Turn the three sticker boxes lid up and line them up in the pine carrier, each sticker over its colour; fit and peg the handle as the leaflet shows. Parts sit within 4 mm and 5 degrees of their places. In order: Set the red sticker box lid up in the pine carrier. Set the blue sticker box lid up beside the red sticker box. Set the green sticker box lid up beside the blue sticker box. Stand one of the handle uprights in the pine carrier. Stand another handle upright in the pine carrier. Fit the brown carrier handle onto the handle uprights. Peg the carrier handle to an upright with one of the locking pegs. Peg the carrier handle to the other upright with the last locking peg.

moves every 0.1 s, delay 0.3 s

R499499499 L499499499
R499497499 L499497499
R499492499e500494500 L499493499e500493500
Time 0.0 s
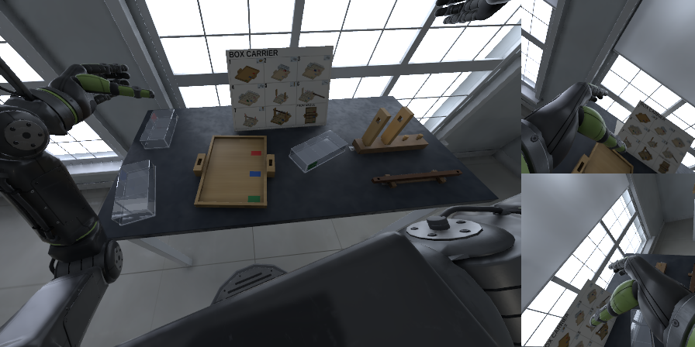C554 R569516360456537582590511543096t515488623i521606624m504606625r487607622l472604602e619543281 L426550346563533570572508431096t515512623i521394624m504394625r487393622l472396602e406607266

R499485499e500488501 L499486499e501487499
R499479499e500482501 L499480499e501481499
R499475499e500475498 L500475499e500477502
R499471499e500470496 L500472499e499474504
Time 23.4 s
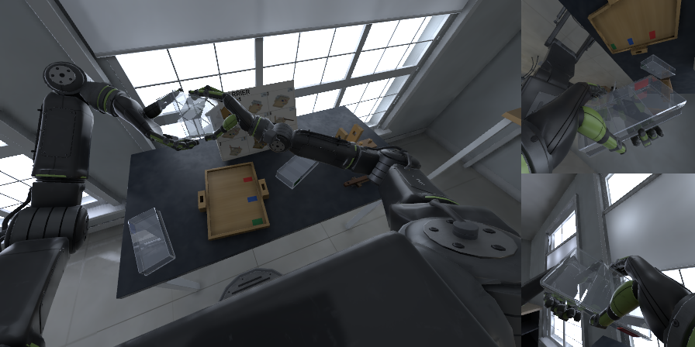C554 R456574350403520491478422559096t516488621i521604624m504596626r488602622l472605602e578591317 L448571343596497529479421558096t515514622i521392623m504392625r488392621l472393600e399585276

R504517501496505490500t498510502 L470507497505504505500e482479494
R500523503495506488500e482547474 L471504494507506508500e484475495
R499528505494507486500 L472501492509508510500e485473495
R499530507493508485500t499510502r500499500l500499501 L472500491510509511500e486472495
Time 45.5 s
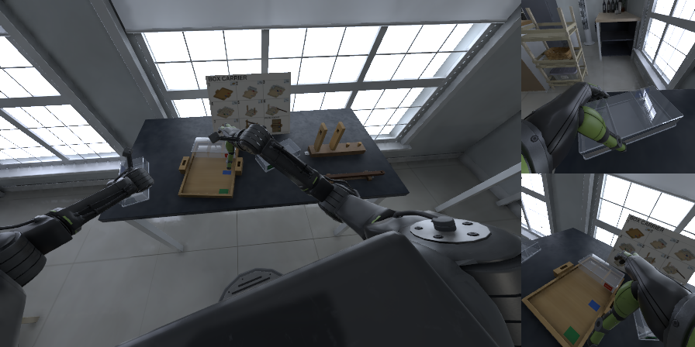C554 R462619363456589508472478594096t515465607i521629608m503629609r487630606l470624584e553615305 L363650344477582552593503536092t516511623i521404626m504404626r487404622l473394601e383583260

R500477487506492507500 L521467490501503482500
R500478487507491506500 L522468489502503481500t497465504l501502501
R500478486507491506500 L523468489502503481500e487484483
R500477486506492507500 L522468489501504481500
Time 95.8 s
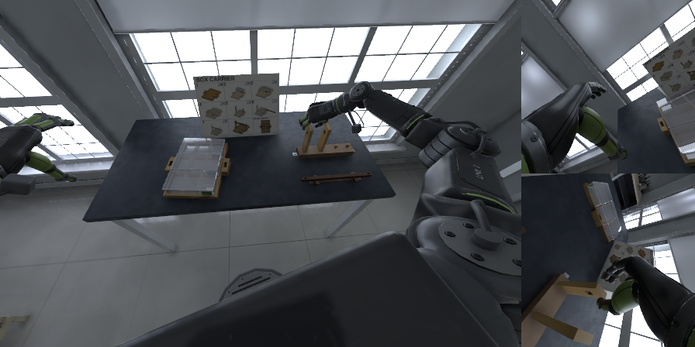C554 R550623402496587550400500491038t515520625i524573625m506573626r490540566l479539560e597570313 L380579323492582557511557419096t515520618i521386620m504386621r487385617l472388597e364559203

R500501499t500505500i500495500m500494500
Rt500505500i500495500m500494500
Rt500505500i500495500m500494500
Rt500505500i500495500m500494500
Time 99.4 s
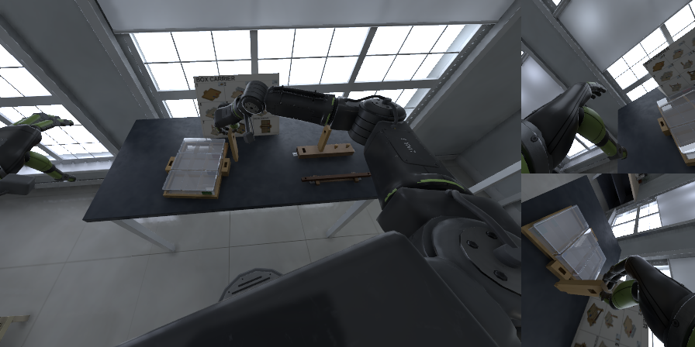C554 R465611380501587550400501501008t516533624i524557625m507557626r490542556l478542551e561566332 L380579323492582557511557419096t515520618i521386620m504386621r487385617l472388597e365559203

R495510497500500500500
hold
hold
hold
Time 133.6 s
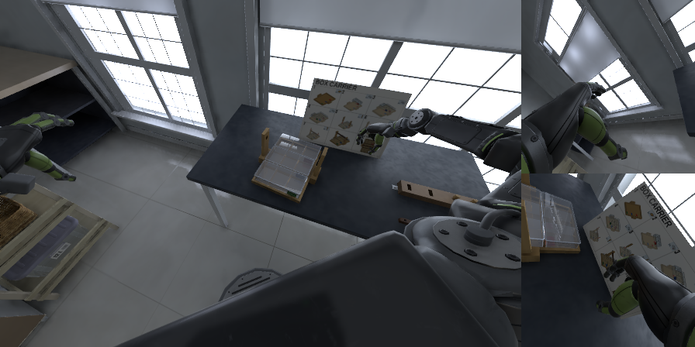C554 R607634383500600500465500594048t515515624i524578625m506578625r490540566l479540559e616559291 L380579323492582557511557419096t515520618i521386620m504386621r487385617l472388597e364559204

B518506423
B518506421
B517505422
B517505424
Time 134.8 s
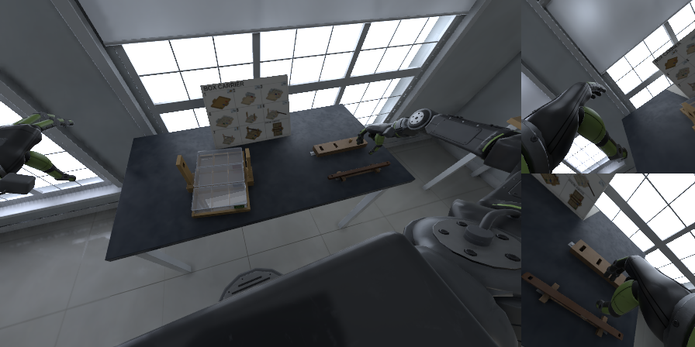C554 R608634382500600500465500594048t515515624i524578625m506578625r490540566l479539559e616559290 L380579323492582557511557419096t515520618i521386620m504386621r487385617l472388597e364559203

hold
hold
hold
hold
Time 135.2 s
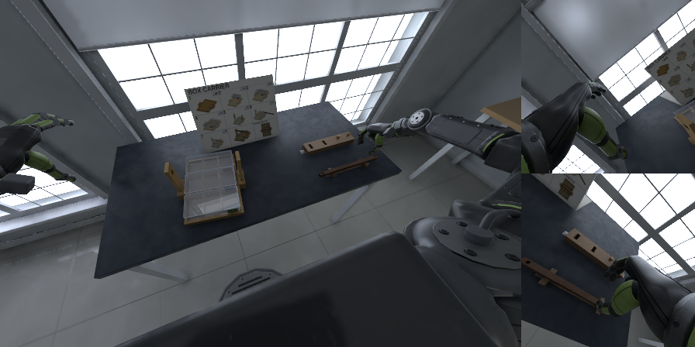C554 R608634382500600500465500594048t515515624i524578625m506578625r490540566l479540559e616559290 L380579323492582557511557419096t515520618i521386620m504386621r487385617l472388597e364559203

R502506497500501500500
R505514496500502500500
R505523497
R502528498
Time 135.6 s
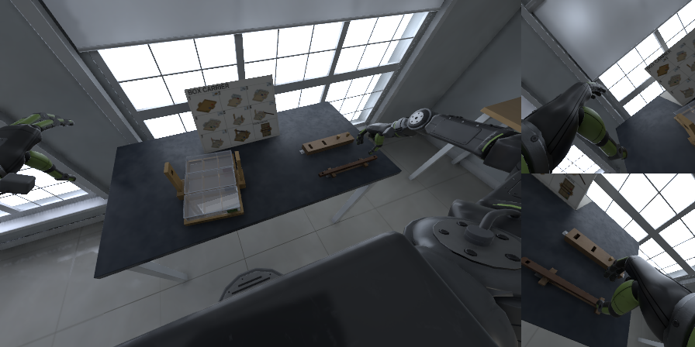C554 R607634383500600500465500594048t515515624i524578625m506578625r490540566l479540559e616559291 L380579323492582557511557419096t515520618i521386620m504386621r487385617l472388597e364559203

R500525498
R500518499
R500509499
hold
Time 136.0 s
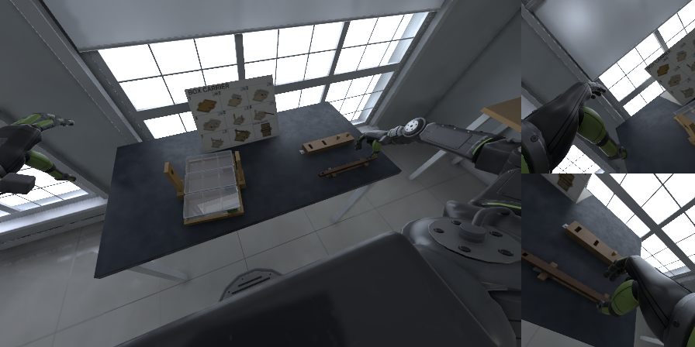C554 R609644382500600500467500594048t515515624i524578625m506578625r490540566l479540559e614563293 L380579323492582557511557419096t515520618i521386620m504386621r487385617l472388597e364559203

hold
hold
hold
hold
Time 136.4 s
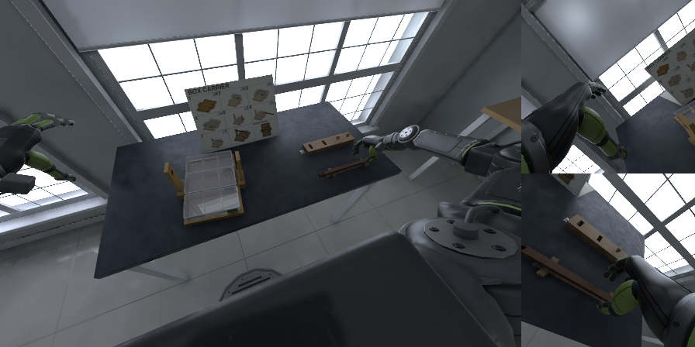C554 R609649382500600500467500594048t515515624i524578625m506578625r490540566l479540559e613565294 L380579323492582557511557419096t515520618i521386620m504386621r487385617l472388597e364559203

hold
R496507499t500505500i500495500m501496500
R494515500
R494519500t500505500i500495500m500496500
R496517500t500504500i500495500m500496500
R498516499500499500500t500504500i500495500m500496500
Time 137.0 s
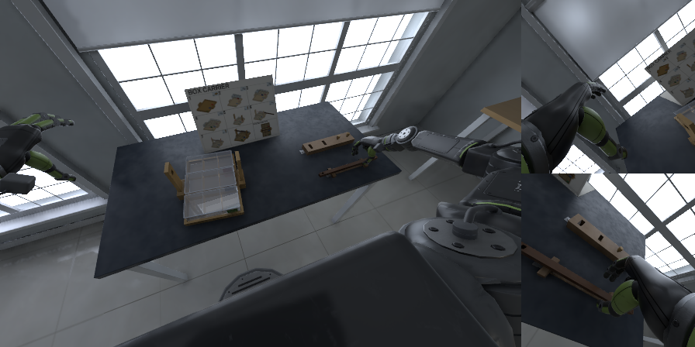C554 R608652382500600500467500594044t515517624i524575625m506576625r490540566l479540559e613566295 L380579323492582557511557419096t515520618i521386620m504386621r487385617l472388597e364559203

R499514498t500504500i500495500m500496500
R499507499t500504500i500495500m500496500
R500501499t500504500i500495500m500496500
Rt500504500i500495500m500496500
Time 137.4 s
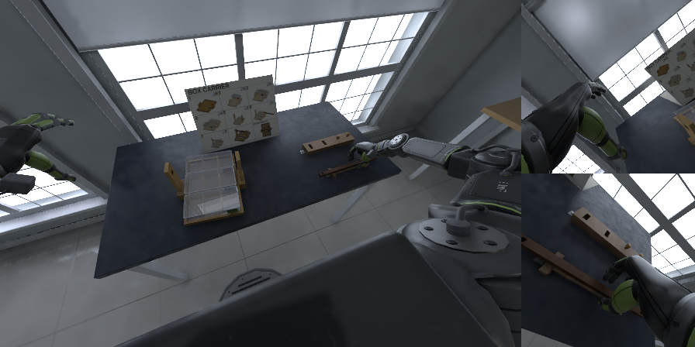C554 R607659382500600500466500594033t515522624i524569625m506571625r490540566l479540559e610571297 L380579323492582557511557419096t515520618i521386620m504386621r487385617l472388597e364559203

Rt500504500i500495500m500496500
Rt500504500i500495500m500496500
Rt500505500i500495500m500496500
Rt500505500i500495500m500496500
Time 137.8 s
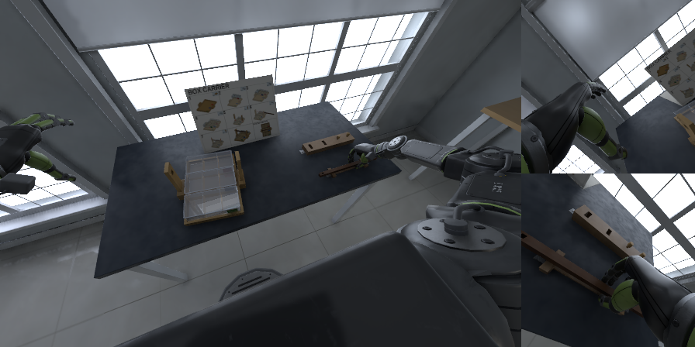C554 R607661382500600500466500594023t515527624i524563625m506566625r490540566l479539559e610572298 L380579323492582557511557419096t515520618i521386620m504386621r487385617l472388597e364559203

Rt499500500i500499500m500496501
R499499499m500496500
Rt500500499m500495500
Rm500494500
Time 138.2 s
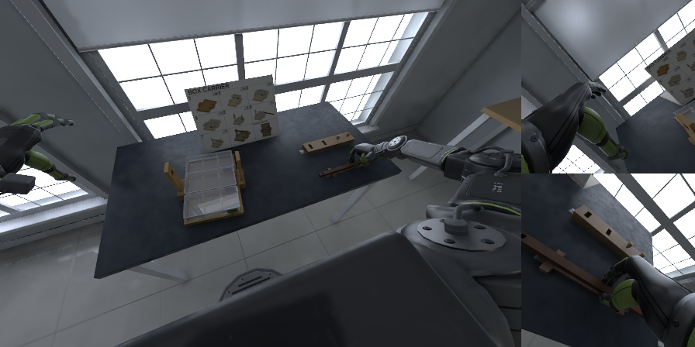C554 R607661382500600500466500594014t515531625i524559626m506561625r490540566l479540559e610572298 L380579323492582557511557419096t515520618i521386620m504386621r487385617l472388597e364559203

Rt501506499i499497499m500499499
R500498499t501514497i499493498m499496497r500500498l500500499
R500492499t502522494i498491497m499493496r500500497l500500497
R499485499t502521493i498490496m499491495
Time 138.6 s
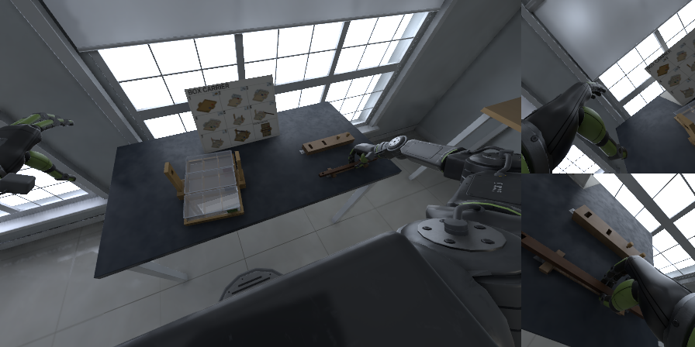C554 R607661382500600500466500594014t515529624i524559626m507557626r490540566l479540559e610572298 L380579323492582557511557419096t515520618i521386620m504386621r487385617l472388597e364559203

R494479499i498489496m500490495r500500497l501501498
R486477497500501500500i498488496r500500497l501501498
R471477496500502500500l501501498
R457479495500502500500i498489496r500500497l500500498
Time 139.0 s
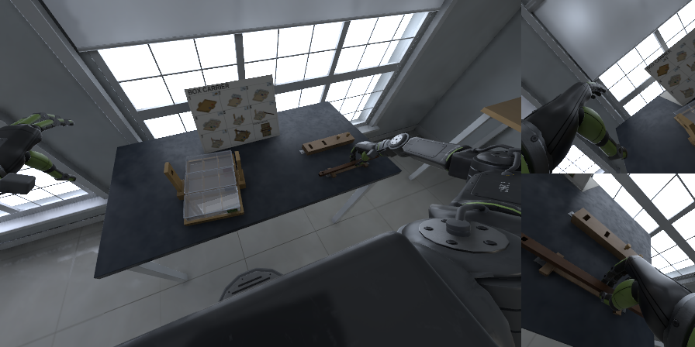C554 R606657382500600500466500594011t515532624i523558625m506558625r490540563l479540556e611570297 L380579323492582557511557419096t515520618i521386620m504386621r487385617l472388597e364559203

R449480495500502500500
R448481494500502500500r500501497l500500498
R449481494500503500500
R450481494500503500500
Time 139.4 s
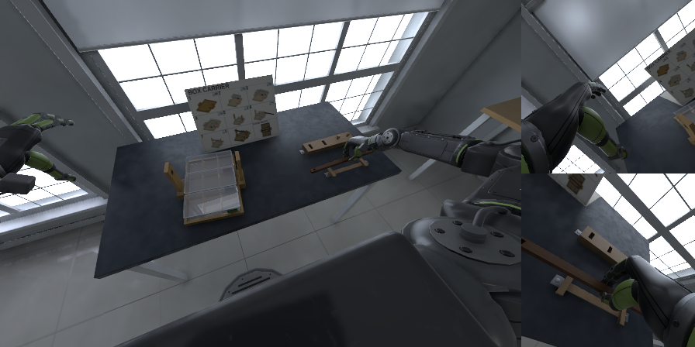C554 R592648381500600500468500595011t515532624i524557626m507558625r490540560l479541554e613564294 L380579323492582557511557419096t515520618i521386620m504386621r487385617l472388597e364559203

R450481495500503500500m499491496r500501498l500501498e494500510
R450481495e492500513
R449481495500502500500e490502515
R449482494500503500500r499502499e487504518
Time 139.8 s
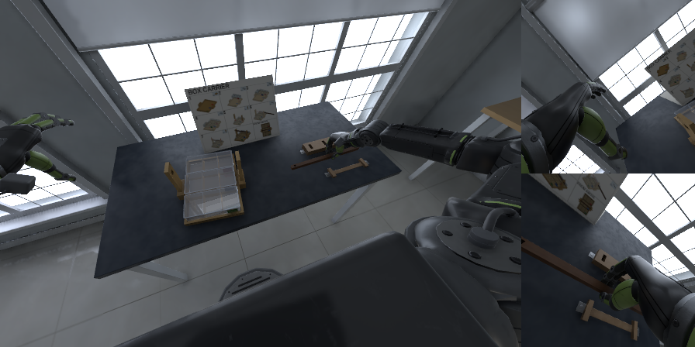C554 R567640378500600500472500596011t515532624i524557626m507558625r490541557l478541552e613562296 L380579323492582557511557419096t515520618i521386620m504386621r487385617l472388597e364559203

R449481494
R450482494500502501500
R455485495500502501500
R461491495500502500500
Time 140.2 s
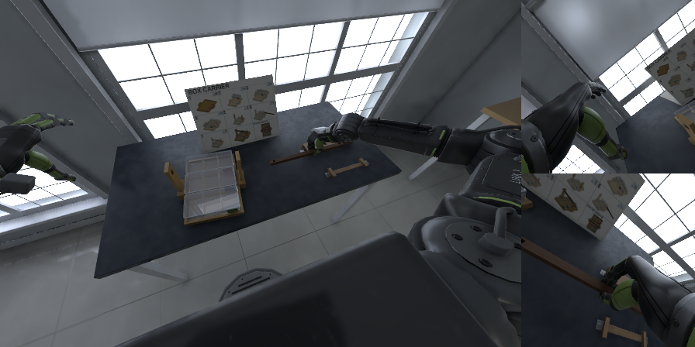C554 R548633377500600500475500597011t515532624i524557626m507558625r490543556l478542551e609563302 L380579323492582557511557419096t515520618i521386620m504386621r487385617l472388597e364559203

R473501496
R485509498
R494509498
hold
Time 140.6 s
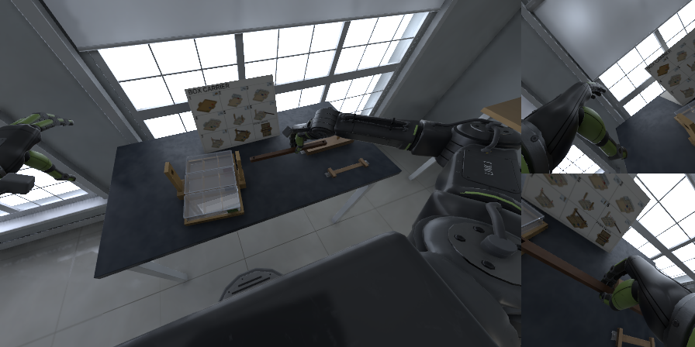C554 R530628375500600501478499597011t515532624i524557626m507558625r489543555l478542551e601566311 L380579323492582557511557419096t515520618i521386620m504386621r487385617l472388597e364559203

R501499499
hold
hold
hold
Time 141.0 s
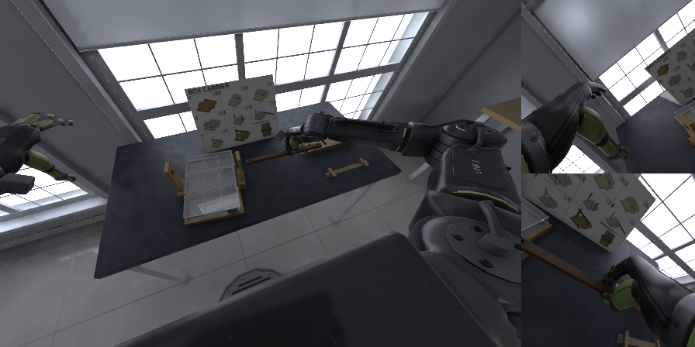C554 R527631374500600500478500597011t515532624i524557626m507558625r489543555l478542551e598568313 L380579323492582557511557419096t515520618i521386620m504386621r487385617l472388597e364559203

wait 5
R501499500
R502499500
hold
hold
hold
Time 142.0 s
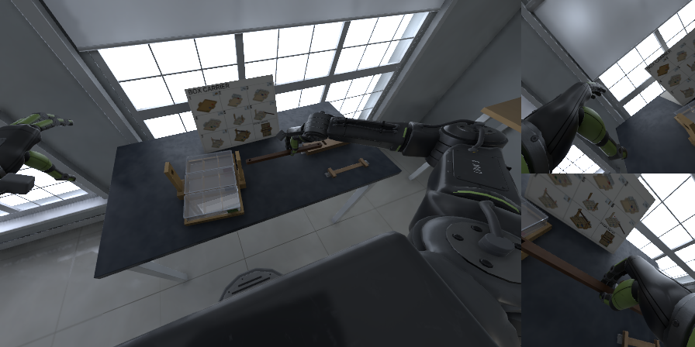C554 R527631375500600500478500597011t515532624i524557626m507558625r489543555l478542551e598568313 L380579323492582557511557419096t515520618i521386620m504386621r487385617l472388597e364559203

R497499497499502503500
R494500496499502506500
R495500497499501506500
R499500498
R500500498500501501500
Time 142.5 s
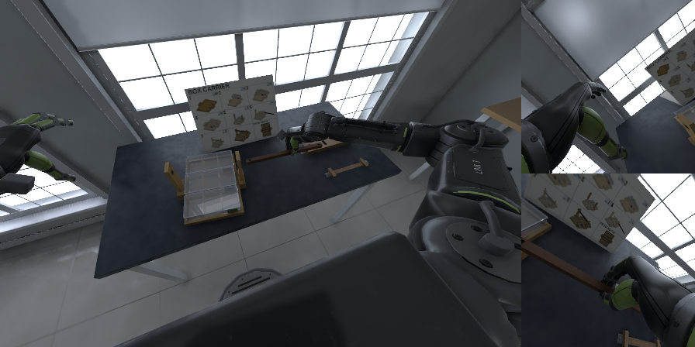C554 R527631374498600500479500598011t515532624i524557626m507558625r489543555l478542551e598568313 L380579323492582557511557419096t515520618i521386620m504386621r487385617l472388597e364559203

hold
hold
hold
hold
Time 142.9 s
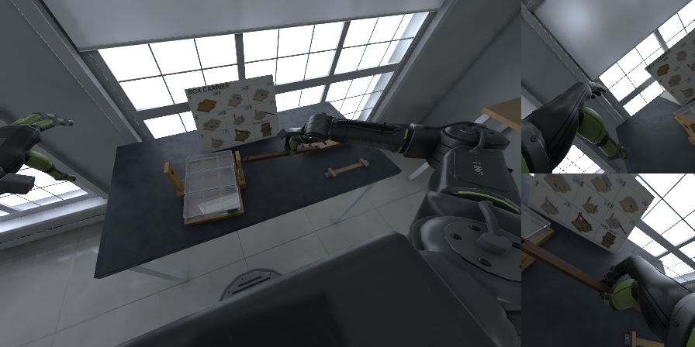C554 R525632374493600499480499598011t515532624i524557626m507558625r489543555l478542551e599568312 L380579323492582557511557419096t515520618i521386620m504386621r487385617l472388597e364559203

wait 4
R499498499
R497498498501499500500
R494498497
R493499497
R492499497
R493499497
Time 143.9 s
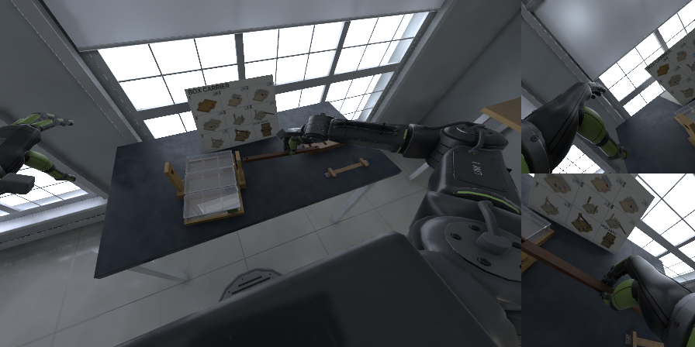C554 R524632373493600500480499598011t515532624i524557626m507558625r489543555l478542551e599568312 L380579323492582557511557419096t515520618i521386620m504386621r487385617l472388597e364559203

R493499497
R493499498
hold
R499498499
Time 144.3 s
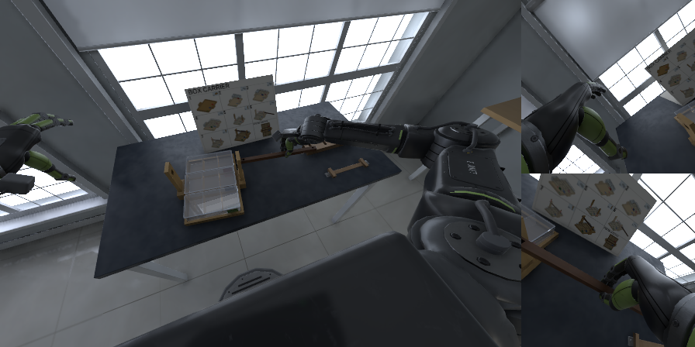C554 R521632373493600500480499598011t515532624i524557626m507558625r489543555l478542551e597569314 L380579323492582557511557419096t515520618i521386620m504386621r487385617l472388597e364559203

hold
hold
hold
hold
hold
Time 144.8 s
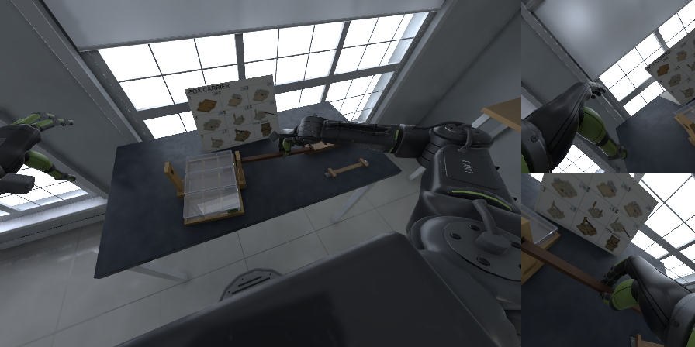C554 R519632372493600500480499598011t515532624i524557626m507558625r489543555l478542551e596570314 L380579323492582557511557419096t515520618i521386620m504386621r487385617l472388597e364559203

R491499497e492500506
R479500494i498488495e485502511
R468500492e476505516
R461500491499501500500
R458499490
R458499489
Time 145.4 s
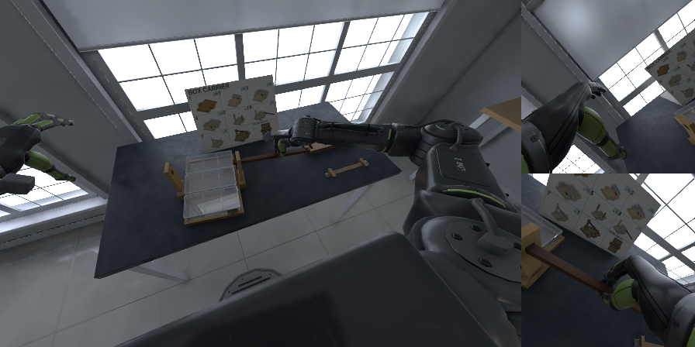C554 R513632371493600500480499598011t515532624i524557626m507558625r489543555l478542551e593570317 L380579323492582557511557419096t515520618i521386620m504386621r487385617l472388597e364559203

R459499489
R460499490
R466499492e468505510
R475499493e476502507
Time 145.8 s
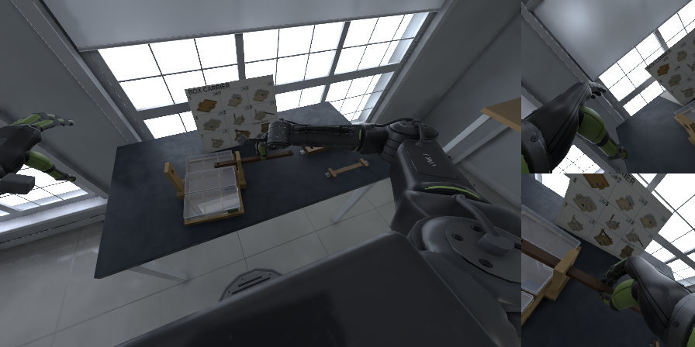C554 R495632367493600499480500598011t515532624i525557625m507558625r489543555l478542551e580574324 L380579323492582557511557419096t515520618i521386620m504386621r487385617l472388597e365559203

R488498496e487500504
R497499498
hold
hold
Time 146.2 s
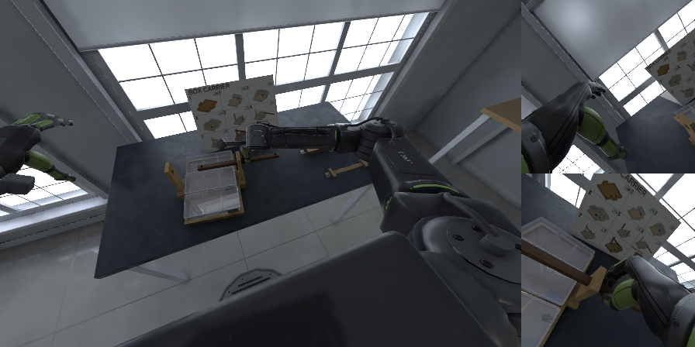C554 R482632364493600499480500598011t515532624i525557625m507558625r489543555l478542551e567576328 L380579323492582557511557419096t515520618i521386620m504386621r487385617l472388597e365559203

hold
hold
hold
hold
hold
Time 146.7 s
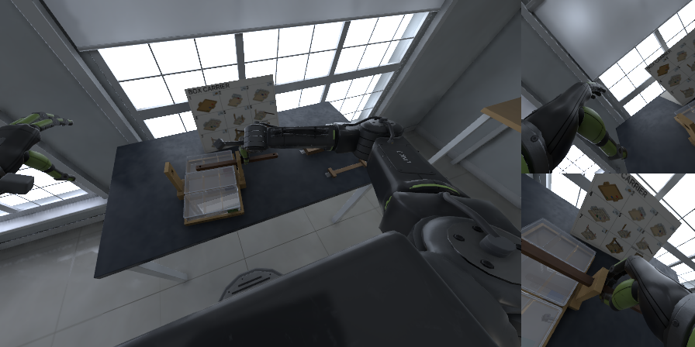C554 R481632364493600499480500598011t515532624i525557625m507558625r489543555l478542551e566576328 L380579323492582557511557419096t515520618i521386620m504386621r487385617l472388597e365559203

hold
hold
R502500500
Rt504520493
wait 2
R503499500t502510497i498494498m499496498
R503498500t499500500i500499500m500500501
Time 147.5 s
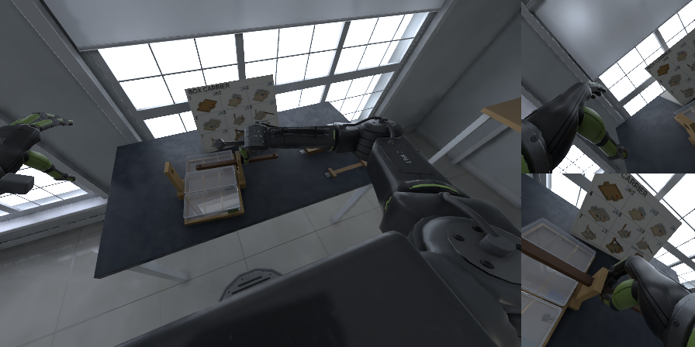C554 R481632364493600499480500598011t515532624i525557625m507558625r489543555l478542551e566576328 L380579323492582557511557419096t515520618i521386620m504386621r487385617l472388597e365559203

R503491499t500498500i500502500m500502500
R502483499t500496500i500504500m500504500
R501474500t500491499i500513499m500512499r500499502l500499501
R498469499500500499500t500484500i500520500m500519500r501496503l501498505
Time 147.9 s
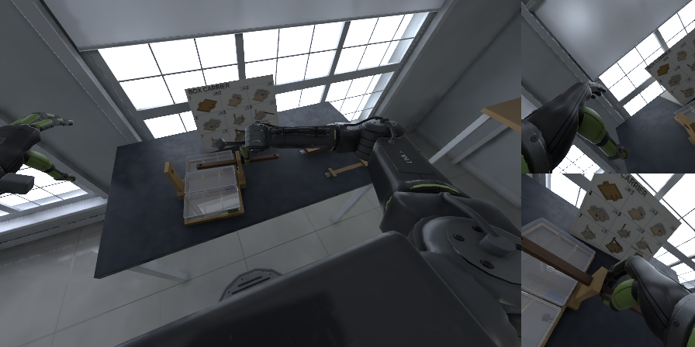C554 R482632364493600499480500598013t515530625i525558626m507559626r489543555l478542551e566576328 L380579323492582557511557419096t515520618i521386620m504386621r487385617l472388597e365559203

R488473496500499498500t500488500m500515500r500499505l500499504
R475481493500499498500t500494500i499508500r500499504l501498504e473490508
R463490491501499497500r500500506l501499504e459495508
R456497490501499496500l501499504e450498506
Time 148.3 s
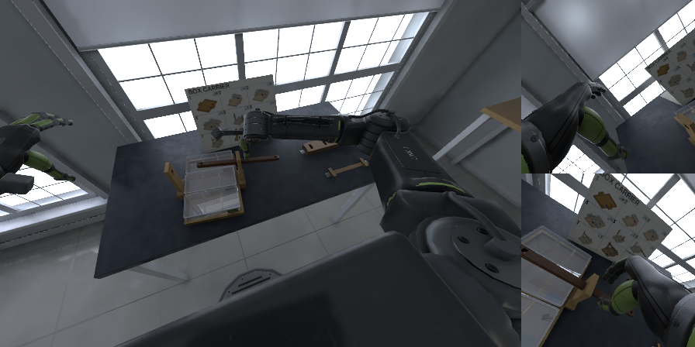C554 R481621364494600499480500598041t515518624i525574625m507574625r490541558l478540554e566572329 L380579323492582557511557419096t515520618i521386620m504386621r487385617l472388597e365559203

R461506490r500500504e456503502
R473512492501500498500e468506499
R488516495e483508498
R497515498
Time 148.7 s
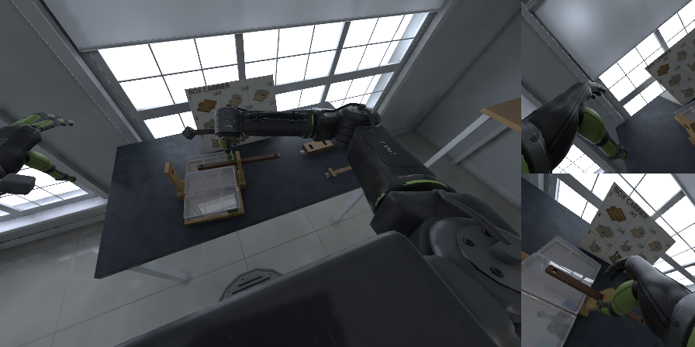C554 R465619360499600500479500598048t515515624i524578625m507578625r490540564l479539559e551570332 L380580323492582557511557419096t515520618i521386620m504386621r487385617l472388597e365559203

R501509500
hold
hold
hold
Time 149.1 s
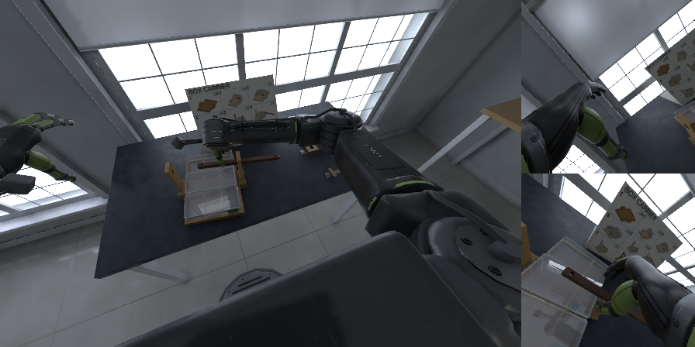C554 R460625359500600500479500598048t515515624i524578625m507578625r490540566l479539559e542573332 L380579323492582557511557419096t515520618i521386620m504386621r487385617l472388597e365559203

hold
hold
hold
R504504498499498505500t500505500i500495500m500495500
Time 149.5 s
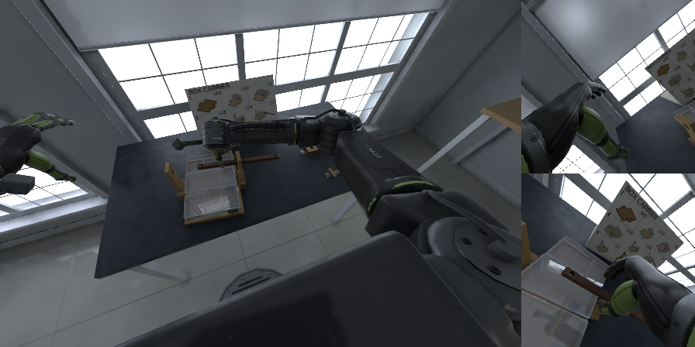C554 R459625359500600500479500598048t515515624i524578625m507578625r490540566l479539559e542573332 L380579323492582557511557419096t515520618i521386620m504386621r487385617l472388597e365559203

R505510497498496509500
R505513498498497507500t500505500i500495500m500495500
R503512499499498504500t500504500i500495500m500495500
R502507499t500504500i500496500m500495500
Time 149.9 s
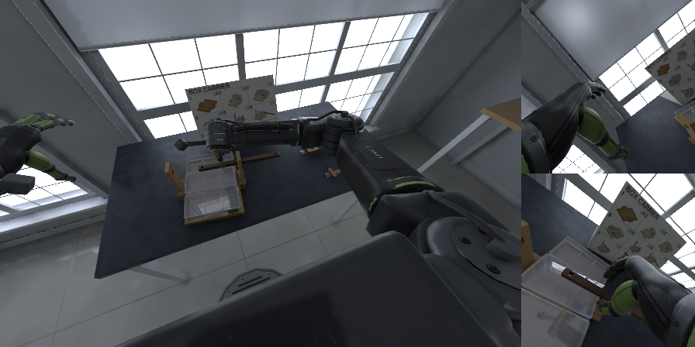C554 R460628358494600499476500597041t515518624i524574625m507575625r490540566l479539559e547576331 L380579323492582557511557419096t515520618i521386620m504386621r487385617l472388597e365559203

Rt500504500i500496500m500495500
Rt500504500i500496500m500495500
Rt500504500i500496500m500495500
Rt500504500i500495500m500495500
